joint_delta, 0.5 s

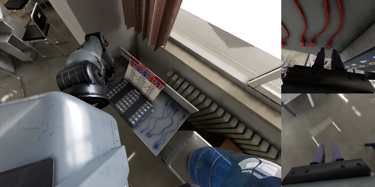R joints -2 3 -116 73 -35 -48 145, -278 33 820, -51 5 -86, -2 100 7, 24. L joints 13 73 -100 64 -31 27 -62, -48 589 837, -43 -30 -85, 57 -82 0, 24. Torso joints 638. Base. Head 74 69. Camera 175 54 1745, 10 35 -93, 96 -27 0

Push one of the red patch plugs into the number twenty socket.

L502453492431483534491500 B500500500
